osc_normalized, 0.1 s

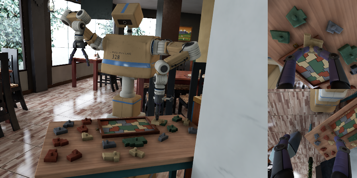R 359 -196 1089, 0 0 -100, 0 100 0, 126, tips 0 -74 146, 0 74 147. L 333 359 812, 1 1 -100, 98 17 1, 8, tips 0 10 146, 0 -14 146. Base. Camera 1466 684 1261, -89 -38 -23, -41 91 5

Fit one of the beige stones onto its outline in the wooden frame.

[0.000, 0.000, 0.000, 0.000, 0.000, 0.000, -1.00, 0.000, 0.000, 0.000, 0.000, 0.000, 0.000, -0.106, -0.146, -0.001, 0.001, -0.001, -0.261, 1.00, 0.000, 0.000, 0.000, 0.000, 0.000, 0.000, 0.000, 0.000, 0.000]
